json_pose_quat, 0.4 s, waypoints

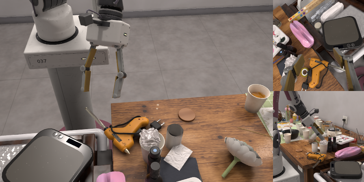R 446 182 207, 58 -20 -79, -46 -88 -11, 83. Camera 952 226 677, -72 7 -69, 10 100 0
{"arm": {"position": [0.446, 0.182, 0.207], "rotation": [0.025, 0.914, -0.243, 0.323], "gripper": 0.083}}

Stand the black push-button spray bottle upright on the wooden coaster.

{"arm": {"position": [0.515, 0.265, 0.197], "rotation": [0.003, 0.941, -0.097, 0.325], "gripper": 0.063}}
